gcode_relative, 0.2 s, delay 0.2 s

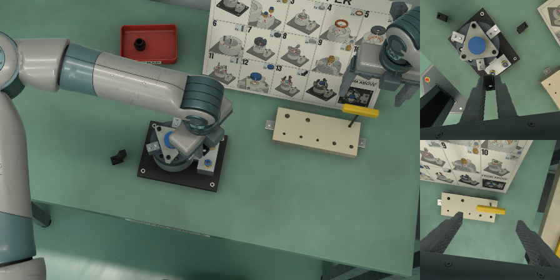R 636 -322 213, 0 0 -100, -7 -100 0, 105. L 492 13 167, 1 0 -100, 83 -56 1, 18. Base. Camera 119 -40 1328, 32 3 -95, 13 -99 1

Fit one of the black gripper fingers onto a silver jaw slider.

T2 G91 G1 X-0.1 Y0.5 Z-10.7 A0.0 B0.0 C0.0 S0.0
